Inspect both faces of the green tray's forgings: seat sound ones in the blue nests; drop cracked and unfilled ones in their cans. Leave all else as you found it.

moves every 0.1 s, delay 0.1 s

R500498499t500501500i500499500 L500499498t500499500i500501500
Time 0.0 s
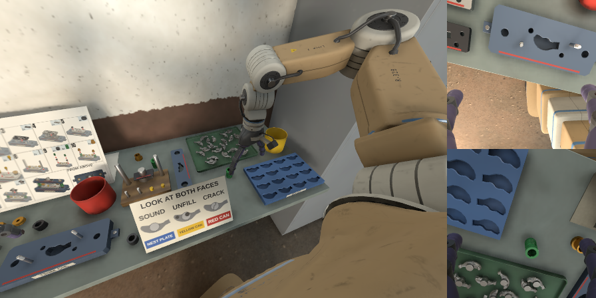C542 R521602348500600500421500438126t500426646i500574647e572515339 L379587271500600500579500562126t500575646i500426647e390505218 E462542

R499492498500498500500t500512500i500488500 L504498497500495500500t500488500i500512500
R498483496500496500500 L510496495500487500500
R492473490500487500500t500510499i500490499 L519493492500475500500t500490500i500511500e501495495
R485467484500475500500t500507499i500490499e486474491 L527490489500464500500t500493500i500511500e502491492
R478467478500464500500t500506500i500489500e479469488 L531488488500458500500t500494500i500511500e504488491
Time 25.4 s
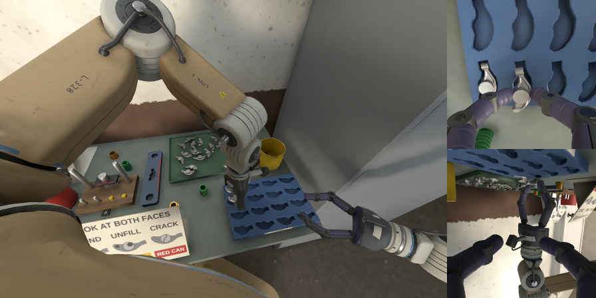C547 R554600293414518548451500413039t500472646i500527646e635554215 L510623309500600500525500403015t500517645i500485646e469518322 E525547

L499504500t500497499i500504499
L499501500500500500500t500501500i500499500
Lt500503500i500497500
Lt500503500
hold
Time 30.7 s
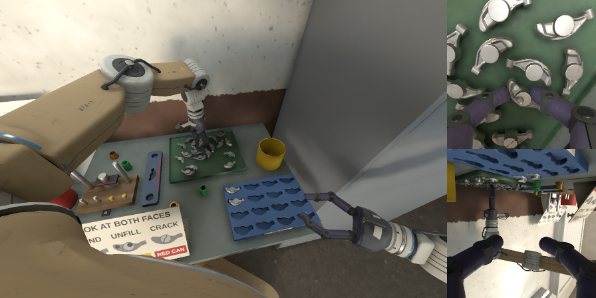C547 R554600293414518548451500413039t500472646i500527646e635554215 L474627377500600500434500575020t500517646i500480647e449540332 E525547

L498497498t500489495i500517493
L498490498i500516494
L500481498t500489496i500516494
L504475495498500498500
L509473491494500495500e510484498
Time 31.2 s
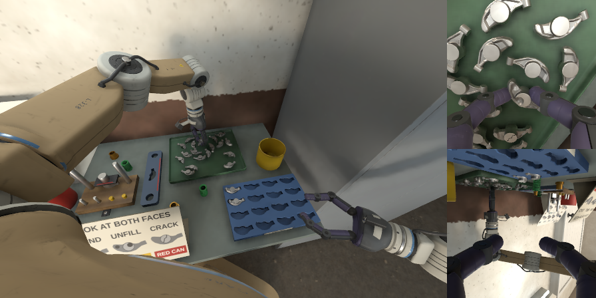C547 R554600293414518548451500413039t500472646i500527646e635554215 L475622377501600499434501575018t500516646i500482646e449537332 E525547

L519473484489500490500e515486496
L529474477484500486500e523492495
L537476473481500482500e526502494
L540477471479500480500e523508496
L541479469478500480500
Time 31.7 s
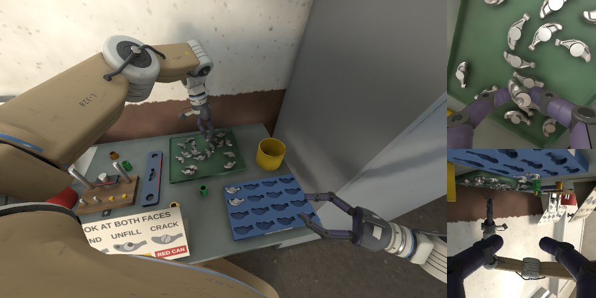C547 R554600293414518548451500413039t500472646i500527646e635554215 L491609367526592472439538569018t500516646i500482646e457533330 E525547

L540481470478501480500
L538484471479501481500
L535486472480500482500e503520500
L527489478484500486500e500517501
L517493485489500490500e500515500
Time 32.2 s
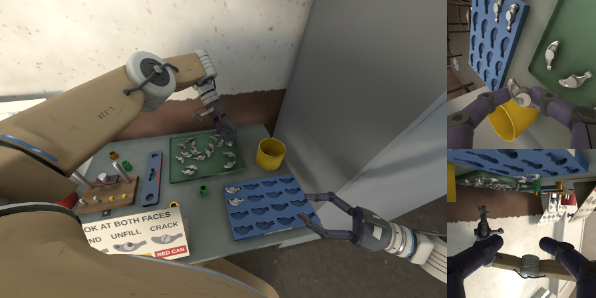C547 R554600293414518548451500413039t500472646i500527646e635554215 L510601354549568446456573552018t500516646i500482646e460540329 E525547

L508497491494499494500e501511500
L502498496e502506500
hold
hold
L506497498506499501500
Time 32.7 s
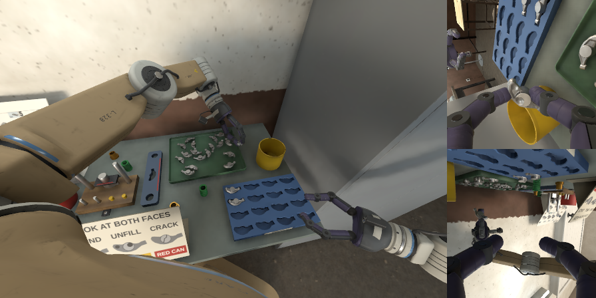C547 R554600293414518548451500413039t500472646i500527646e635554215 L514600352554561441460579546018t500516646i500482646e460542329 E525547

L514495499513498502500
L522493499519497504500
L526493497523497506500e502483498
L529493495527498508500e488488503
L533493497532497510500e484490505
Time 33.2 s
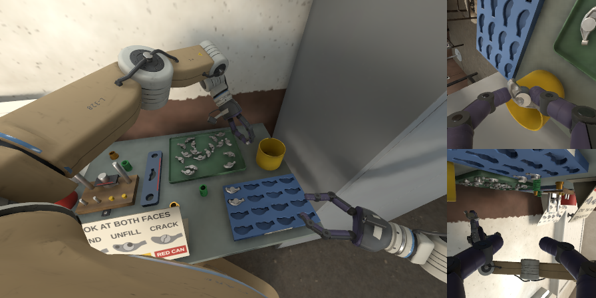C547 R554600293414517548451500413039t500472646i500527646e635554215 L524599352551578463454561565018t500516646i500482646e459534329 E525547

L538492501535496509500
L541496500535495508500
L536502499530496506500
L525508499522497504500
L514510500513498502500
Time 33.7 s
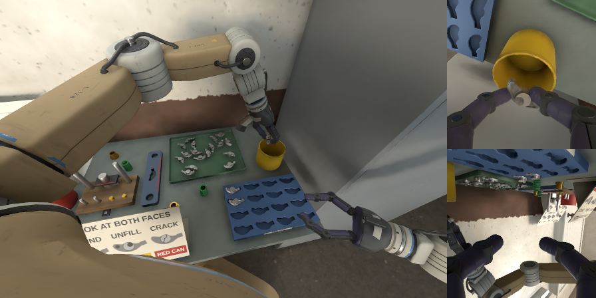C547 R554600293414517548451500413039t500472646i500527646e635554215 L542599354538591514444511582018t500516646i500482646e465531327 E525547

L505506500506499501500
hold
hold
hold
hold
hold
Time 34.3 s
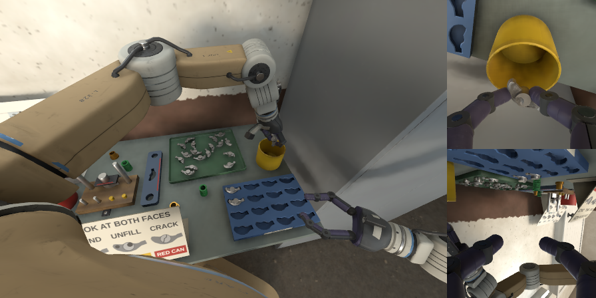C547 R554600293414518548451500413039t500472646i500527646e635554215 L544601354537591522442504582018t500516646i500482646e467531326 E525547

L498499500
hold
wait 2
L499506498
L499514497
L499518497
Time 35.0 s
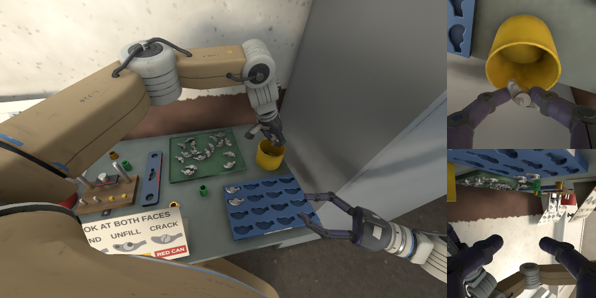C547 R554600293414518548451500413039t500472646i500527646e635554215 L545604354537591522442504582018t500516646i500482646e467533326 E525547

L498516498t500493498i500513496
L498510499t500497499i500504499
Lt500501500i500499500
Lt500503500i500497500
Lt500505500i500495500
